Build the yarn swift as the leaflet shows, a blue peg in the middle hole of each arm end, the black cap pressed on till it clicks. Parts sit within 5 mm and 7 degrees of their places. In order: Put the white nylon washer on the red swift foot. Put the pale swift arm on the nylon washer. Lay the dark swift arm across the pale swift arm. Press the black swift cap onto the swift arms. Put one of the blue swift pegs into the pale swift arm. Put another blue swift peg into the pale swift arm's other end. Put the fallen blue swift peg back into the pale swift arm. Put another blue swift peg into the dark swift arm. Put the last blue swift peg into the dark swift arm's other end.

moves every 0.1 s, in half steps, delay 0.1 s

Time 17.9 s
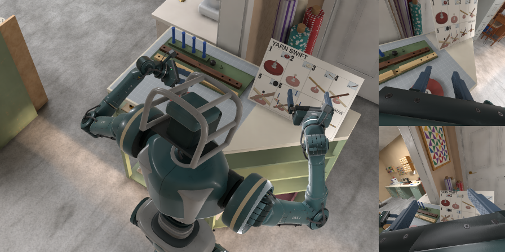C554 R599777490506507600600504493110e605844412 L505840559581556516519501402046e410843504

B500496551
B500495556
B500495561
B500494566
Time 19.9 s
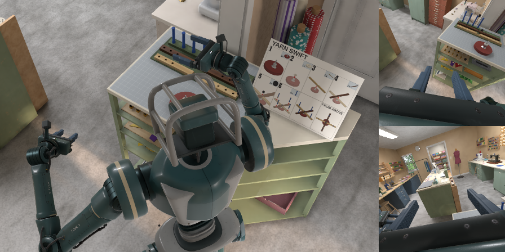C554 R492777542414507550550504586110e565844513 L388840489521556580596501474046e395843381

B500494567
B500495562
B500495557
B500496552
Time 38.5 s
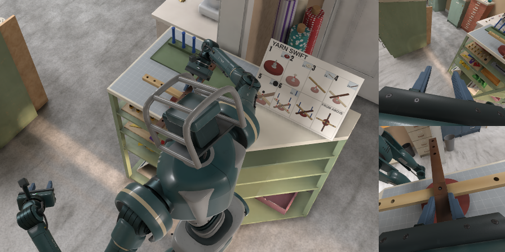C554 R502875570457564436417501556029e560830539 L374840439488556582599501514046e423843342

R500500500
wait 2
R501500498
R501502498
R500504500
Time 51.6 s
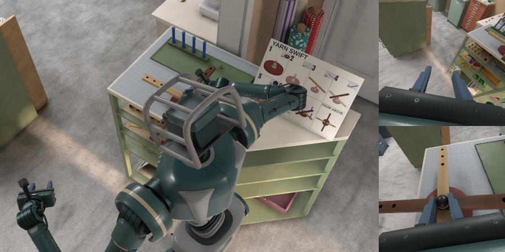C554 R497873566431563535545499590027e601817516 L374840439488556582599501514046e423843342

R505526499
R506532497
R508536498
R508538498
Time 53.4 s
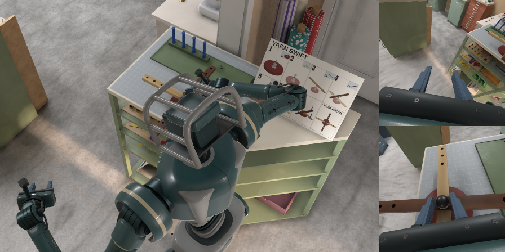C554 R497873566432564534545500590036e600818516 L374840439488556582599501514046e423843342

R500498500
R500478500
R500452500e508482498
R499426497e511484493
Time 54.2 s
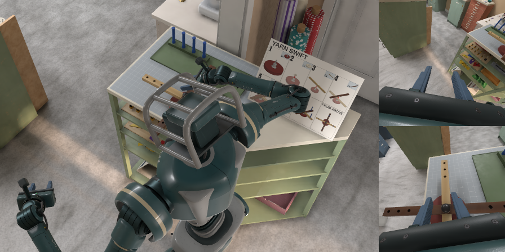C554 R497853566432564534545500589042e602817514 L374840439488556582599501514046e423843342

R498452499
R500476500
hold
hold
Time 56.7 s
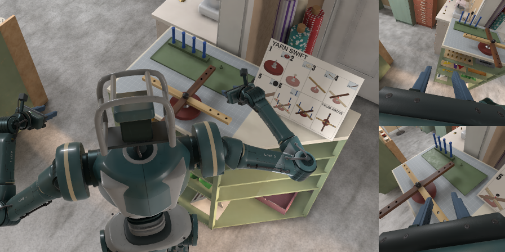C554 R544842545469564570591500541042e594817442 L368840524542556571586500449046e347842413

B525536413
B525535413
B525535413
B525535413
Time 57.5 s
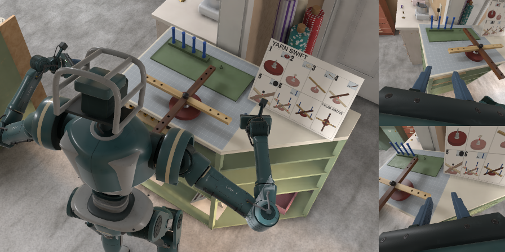C554 R564842511507564576600500491042e558817397 L401840579572556541549501413046e328842493

B522532423
B521530427
B519528431
B518527435
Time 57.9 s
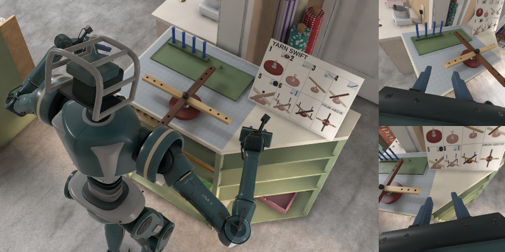C554 R567842494524564573595500469042e535817384 L423840598579556524529500404046e333842530

B517525439
B516524443
B514522448
B512519454
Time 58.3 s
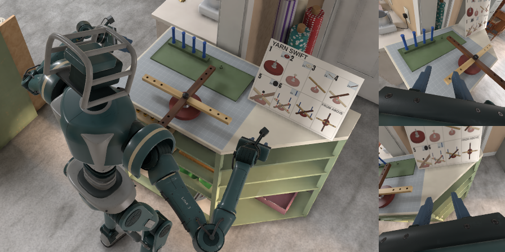C554 R567842481536564567588500453042e515817378 L443840608582556510511500401046e343842558

B511516460
B510514465
B508512471
B506510477
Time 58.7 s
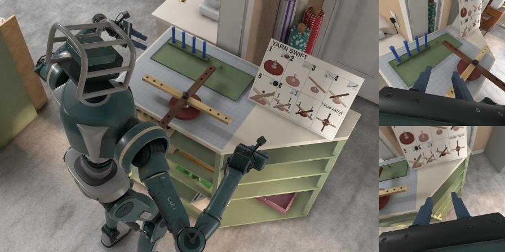C554 R566842472544564563582500443042e501817376 L458840612583556500500501400046e353842576

B504507484
B502504490
hold
hold
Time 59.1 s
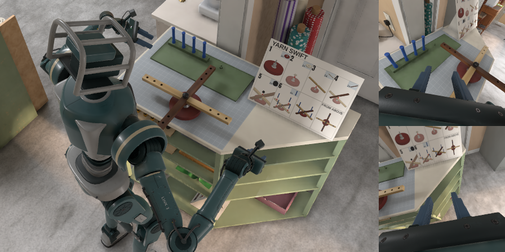C554 R565842469547564561580500439042e495817375 L463840614583556497495500400046e358843583

hold
hold
L501502503500500500488
L505510519499496502500
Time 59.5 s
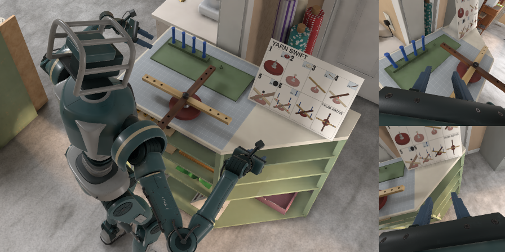C554 R565842469546564561580500439042e495817375 L463840613583556497496501400046e358843583

L509518540499490502500
L515528562501484503500
L518538577500480504500
L519542587499478506500
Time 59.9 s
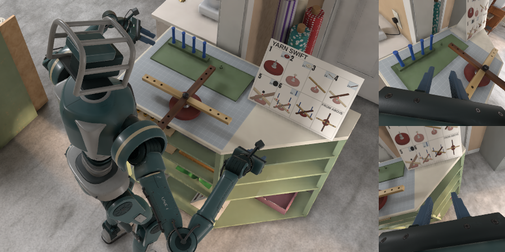C554 R565842469547564561580500439042e495817375 L465843621582557502502500400034e360842585

L520544590499476506500
L521544593500476504500
L522546591500476504500e551510515
L523546589500476504500e558510515
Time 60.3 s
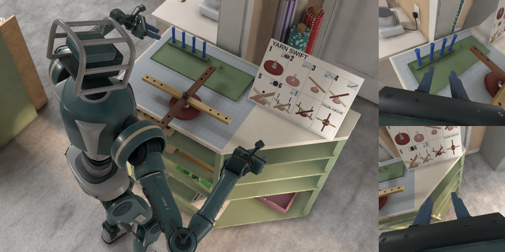C554 R565842469547564561580500439042e495817375 L469854642578561516520500402034e368842590

L525546586500478504500e563508515
L534548570500484504500
L542548552501490503500
L538538534500494500500
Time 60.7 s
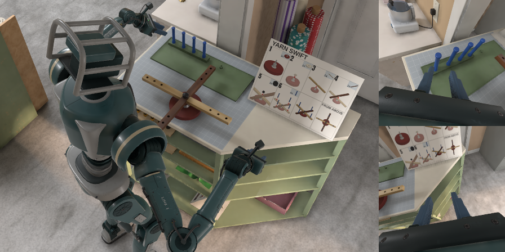C554 R565842469547564561580500439042e495817375 L476864659573563526533500406034e381844593

L530526517
L515514506
hold
hold
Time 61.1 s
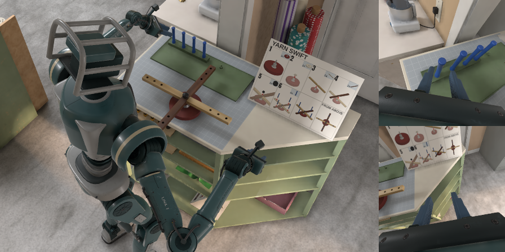C554 R565842469547564561580500439042e495817375 L481869662573563527535500406034e389844594

hold
hold
hold
L503500499
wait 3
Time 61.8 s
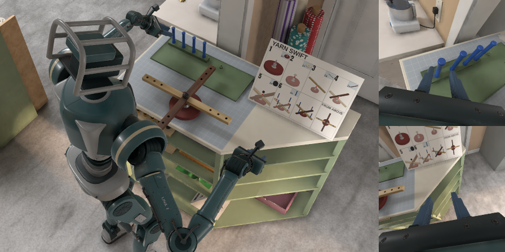C554 R565842469546564561580500439042e495817375 L481869662573563527535500406034e389844594

L508506507
L515514513
L524520514
L527522513
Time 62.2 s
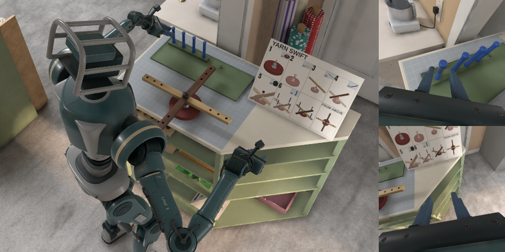C554 R565842469547564561580500439042e495817375 L483871664573563527535500406034e392844594

L525520509
L517514507
L508508502
hold
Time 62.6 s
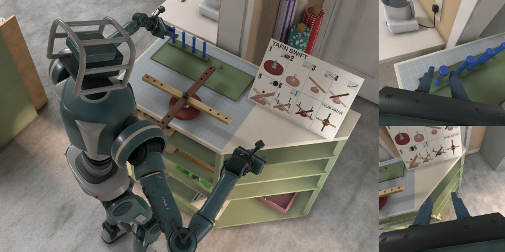C554 R565842469547564561580500439042e495817375 L488874666573563527535500406034e398844595

hold
L500500500500498500476
hold
hold
hold
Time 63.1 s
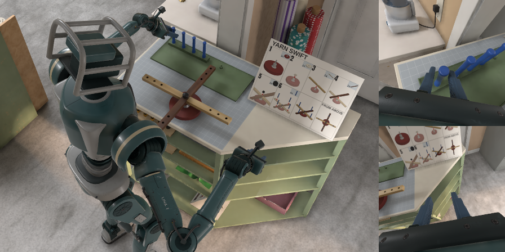C554 R565842469546564561580500439042e495817375 L488874666573563528536500407026e398844594

hold
hold
L500496500
L500476500500500500497
L502450497
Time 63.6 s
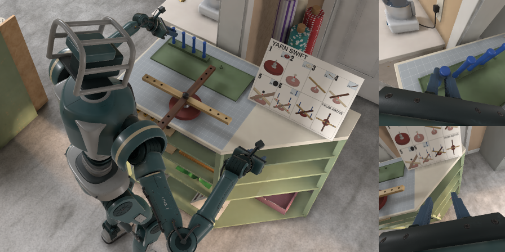C554 R565842469546564561580500439042e495817375 L488874666573563528536500407013e398844594

L509428480500504500500
L518422457500508500500e494492506
L529442429500512500500e493506496
L538468406500514500500e495516488
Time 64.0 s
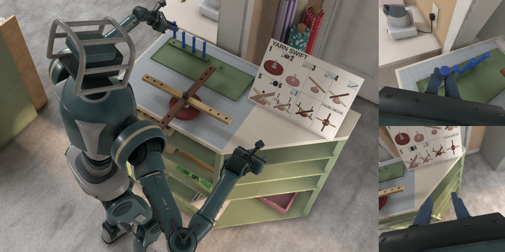C554 R565842469547564561580500439042e495816375 L490861662573563526533500406013e397842596

L542486395499516502500
L542488395500516500500
L544490396500516500500
L544490396500516500500
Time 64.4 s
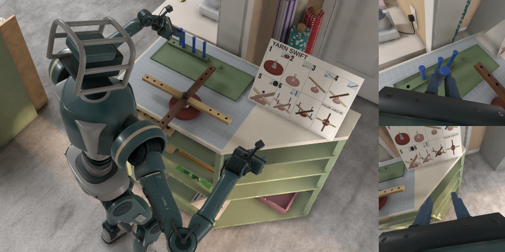C554 R565842469547564561580500439042e495816375 L498856640575563518523500403013e396845594

L542488395498516499500
L542488395498516499500e525520480
L542488395500516500500
L544490394500516500500
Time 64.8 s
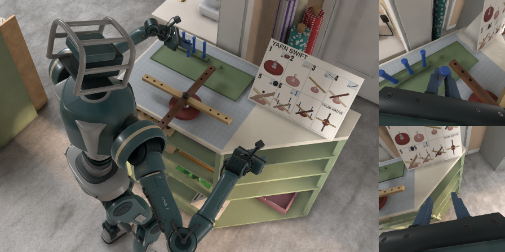C554 R565842469547564561580500439042e495817375 L507854618577563509512500401013e400849590

L544488396500516500500
L541488397500516500500
L542488395500518500500
L542488395500518500500
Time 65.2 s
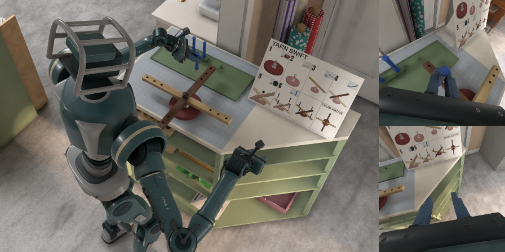C554 R565842469547564561580500439042e495817375 L516851595577563500500500400013e407851587

L542488395498516499500e552510470
L542488395498516499500
L540490394500516500500
L541488397500516500500
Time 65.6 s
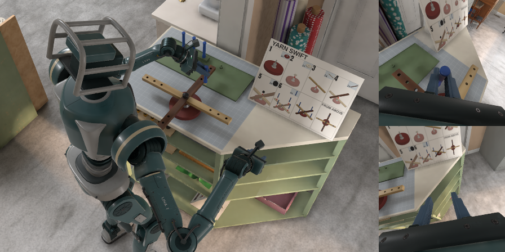C554 R565842469547564561580500439042e495817375 L525849573577563490487500401013e418853581

L542488395500516500500
L541492397500516500500
L534512409500514500500e538504457
L528532426500512500500
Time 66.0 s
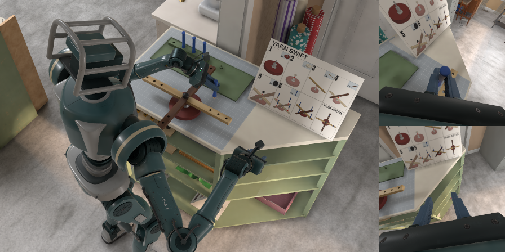C554 R565842469547564561580500439042e495817375 L534847551575563481476500403013e430852574

L516544456
L505540487
L498526499
hold
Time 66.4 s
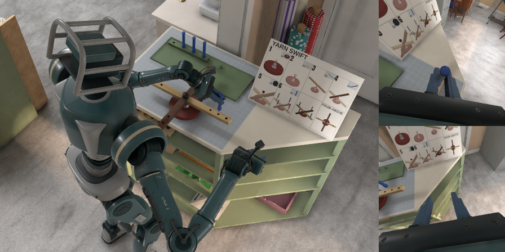C554 R565842469547564561580500439042e495816375 L537853540574564478471500404013e432854568

hold
hold
L497502501
hold
L498506499
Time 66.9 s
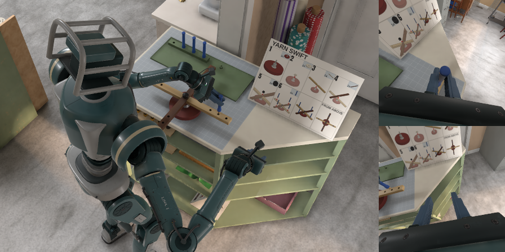C554 R565842469546564561580500439042e495816375 L537856540574563478471500404013e431854568

L498510499
L500514500
L500512500
L500512500
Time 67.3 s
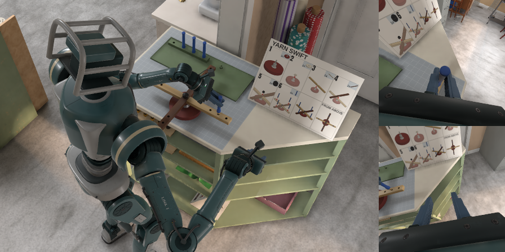C554 R565842469546564561580500439042e495816375 L537857540574563478471500404013e430855568

L499510502
hold
L500502500
hold
